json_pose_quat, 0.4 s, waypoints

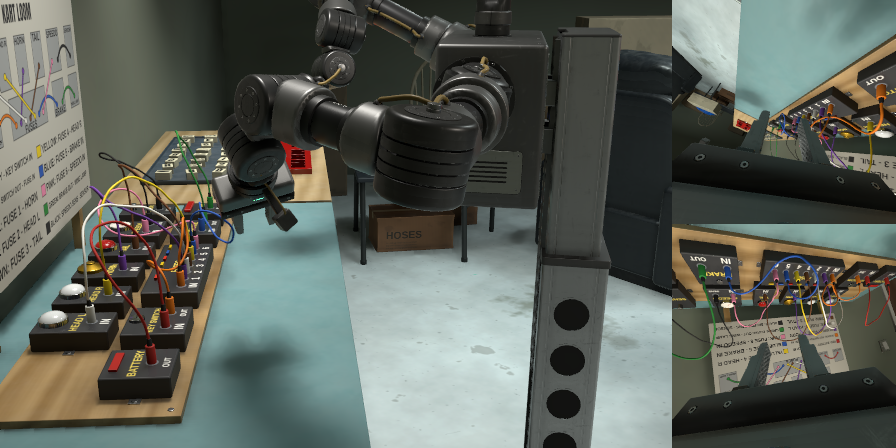R 490 45 255, 64 55 -53, -65 76 0, 40. L 388 356 181, 23 -66 -71, 84 50 -20, 40. Base. Camera 10 1455 536, 21 -93 -30, -98 -22 -1
{"right": {"position": [0.490, 0.045, 0.255], "rotation": [0.454, -0.304, 0.821, 0.168], "gripper": 0.040}, "left": {"position": [0.388, 0.356, 0.181], "rotation": [0.275, 0.424, 0.823, -0.262], "gripper": 0.040}, "base": [0.000, 0.000, 0.000]}

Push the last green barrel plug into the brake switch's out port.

{"right": {"position": [0.491, 0.045, 0.254]}, "left": {"position": [0.386, 0.374, 0.181], "rotation": [0.314, 0.527, 0.760, -0.218]}}
